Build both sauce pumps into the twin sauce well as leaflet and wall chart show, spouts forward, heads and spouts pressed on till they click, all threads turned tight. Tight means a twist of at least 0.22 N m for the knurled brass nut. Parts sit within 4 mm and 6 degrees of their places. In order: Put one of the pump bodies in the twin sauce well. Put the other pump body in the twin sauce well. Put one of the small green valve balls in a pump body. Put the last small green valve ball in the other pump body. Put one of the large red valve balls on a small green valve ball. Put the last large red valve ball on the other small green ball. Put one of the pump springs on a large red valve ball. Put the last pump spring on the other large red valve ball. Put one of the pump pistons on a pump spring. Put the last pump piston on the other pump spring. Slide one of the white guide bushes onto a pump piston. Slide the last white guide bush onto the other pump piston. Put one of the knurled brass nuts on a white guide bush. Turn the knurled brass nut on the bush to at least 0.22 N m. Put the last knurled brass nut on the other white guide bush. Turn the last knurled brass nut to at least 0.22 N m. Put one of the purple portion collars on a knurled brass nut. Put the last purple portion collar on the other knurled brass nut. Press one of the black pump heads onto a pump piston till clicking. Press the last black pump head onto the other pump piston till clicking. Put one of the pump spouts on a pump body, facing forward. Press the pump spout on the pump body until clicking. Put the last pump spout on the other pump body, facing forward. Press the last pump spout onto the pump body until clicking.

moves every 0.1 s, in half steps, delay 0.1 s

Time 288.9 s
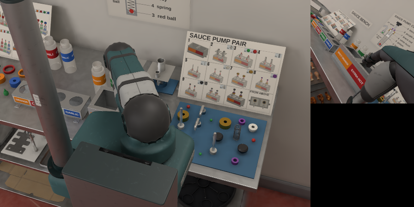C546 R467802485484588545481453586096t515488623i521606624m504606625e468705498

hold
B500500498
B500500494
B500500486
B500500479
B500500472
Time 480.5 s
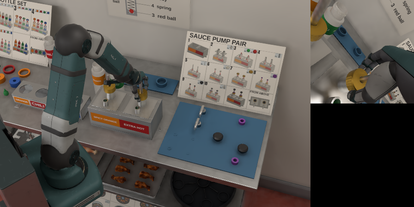C546 R477798555516599495528500596049t515514624i521578625m504579625e439676481

Rt500499500i500495500m500495500
Ri500501500m500495500
Rt500505500i500497500m500498500
Rt501518497i500491498m500496498
Rt502528494i499482496m500492497
Rt503530492i499481495m500489496
R500500500502502501500t503530492i499479495m500488497
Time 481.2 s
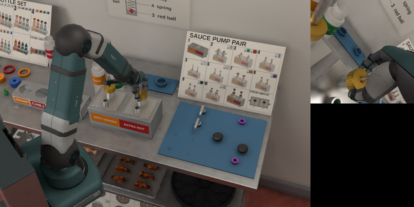C546 R477798555515599495528500596042t515517624i521575625m504574625e439676481

R500500500503510506500
R502498501505518512500
R504498500505522515500
R505500499505524515500
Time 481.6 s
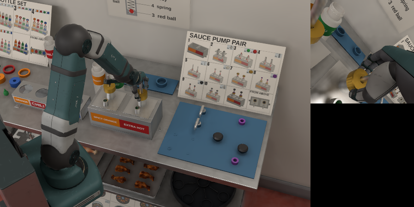C546 R477798555511599496534500594041t513517624i521574625m504574625e439676481

R505500499505524515500
R506500497508524514500t509531492i499482495
R506500497508522514500
R505498496506522513500t513531492
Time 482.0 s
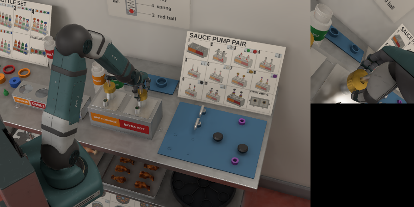C546 R477798555501600500549500587041t508517624i522572625m504574625e440676481

R506500497506520510500
R507500495507516509500t517531492i497482495
R505500496504512505500
Rt519531492
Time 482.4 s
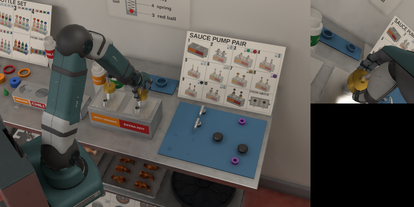C546 R477798555494600505559500581040t506518623i523572625m504574625e440676480

hold
R505500496t521531491
hold
Rt523532491
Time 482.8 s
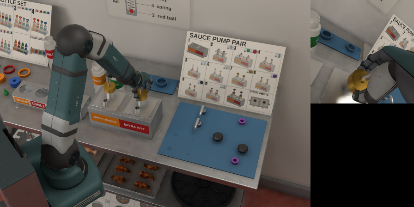C546 R477798555493600506560500580040t506518623i522572625m504574625e440676480

R500500500500500500500
hold
hold
hold
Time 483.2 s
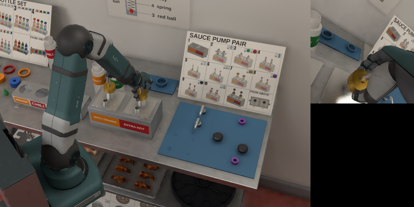C546 R477798555493600505559500581041t507518623i522572625m504574625e440676480

Rt519528494i498484496m500490497
Rt509512499i499493499m500496499
Rt500499500i500501500m500501500
Rt500497500i500503500m500503500
Rt501496500i500505500m500504500
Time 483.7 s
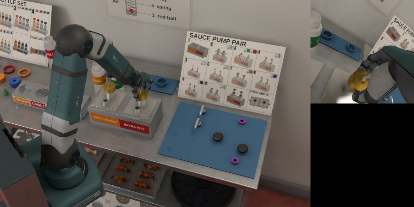C546 R477798555493600505559500581044t505516623i522574625m503576625e440676480

Rt505489500i500513500m501512500
Rt508491501i500510500m501510500
Rt507495501m500506500
hold
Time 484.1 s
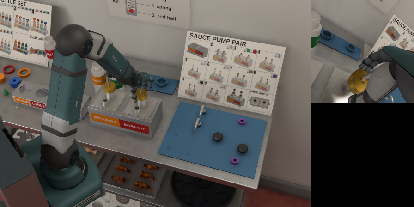C546 R477798555493600506560500580064t511506624i522585625m504586625e440676480

Rt502502500m500499500
hold
Rt501501500
hold
R500498500
R501482498500502500500
R505460496t501504500i500496500m500496500
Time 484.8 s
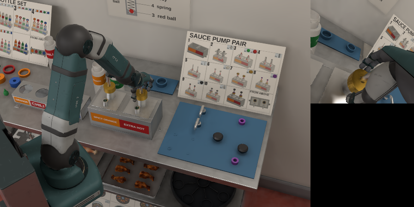C546 R477798555493600506560500580063t514508624i522585625m504586625e440676480

R509432493500504500500t501510500i500495500m500489500
R511410490t501505500i500495500m500494500
R522406483498506499500t500504500i500495500m500495500
R537414473498508499500t500503500i500495500m500497500
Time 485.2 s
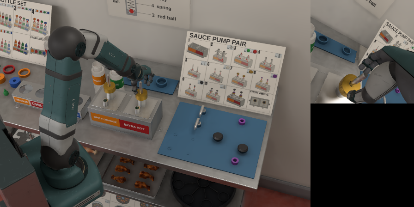C546 R479786554493600506562500579050t515515624i522581625m504578625e435672472

R555434462498512499500i500495500
R570452455498516499500t500502500i500499500m500499500
R584472452498520499500t500507499i499495499m500497499
R596490452498522499500t500501500i500499500m500499500
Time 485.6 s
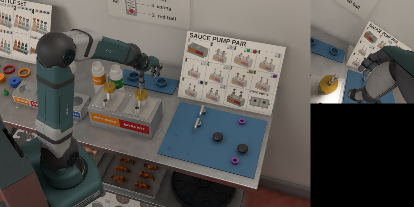C546 R488771547494600506568500573044t515517624i521576625m504576625e432669462

R604508457497520498500t500505499i500495499m500498499
R608520462498518496500t500498500i500501500m500501500
R607530468498518496500
R605538471499516497500i500503501
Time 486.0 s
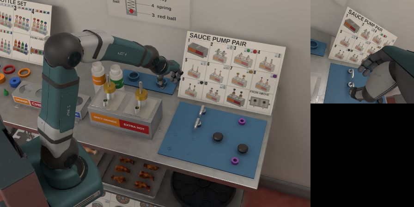C546 R507771539496600505577500563037t515521624i521573625m504574625e437670463

R604546480498514496500
R603550486498512496500
R602554492498510496500
R600556496498508496500
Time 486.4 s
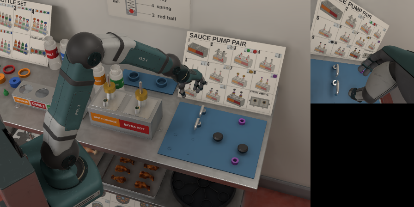C546 R528780535497600504583500555042t515519624i521576626m504575625e451676470

R598560502497506498500
R595562507
R591564514499504497500
R588566519
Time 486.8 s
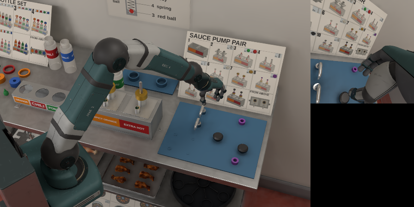C546 R548791535498600502586501551042t515518624i521576626m504575625e466687477

R588568524499502497500
R586570527499500497500
R581572531
R576572536499498497500
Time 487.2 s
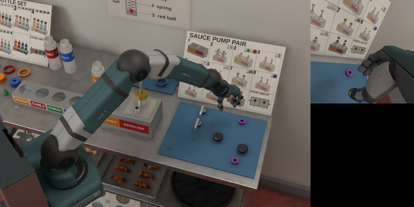C546 R566804539498600501587501550042t515518624i521576626m504575625e480703483

R568572535
R557570533500498496500
R540560526
R525548517
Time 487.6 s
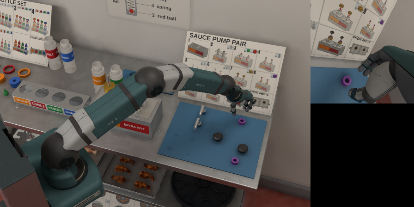C546 R578817545499600500586501550042t515518624i521576626m504575625e490724488

R511528509501498498500
hold
R499502502
hold
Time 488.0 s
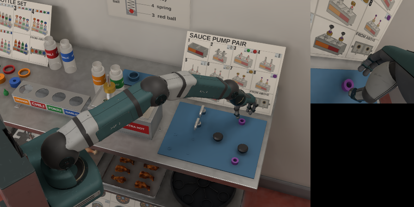C546 R583825548500600500586500551042t515518624i521576626m504575625e492733489

R500502500500500500500
hold
R500508500
R502530501
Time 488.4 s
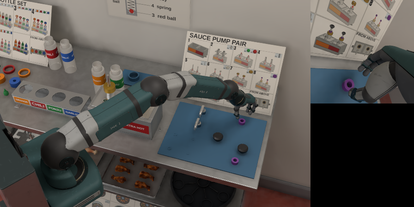C546 R583825548500600500586500551042t515518624i521576626m504575625e492733489

R502546501
R500544500
R500532500t500505501i500494500m500496501
R498522499
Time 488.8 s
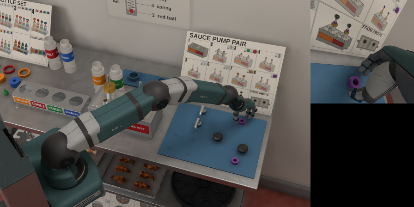C546 R583833548500600500586500551042t515518624i521576626m504575625e493739490

R500516500t500505500i500494500m500495500
Rt500505500i500494500m500494500
Rt500505500i500494500m500494500
Ri500494500m500495500
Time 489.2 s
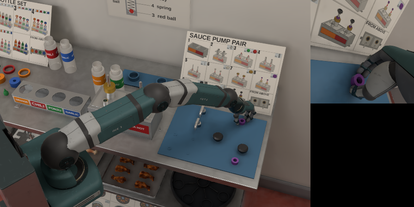C546 R583836548500600500586500551028t515525625i521568626m504569626e493742490

Rt500505500i500494500m500494500
Rt500500499i500499500m500494500
hold
Rt500505499i500495499m500499499
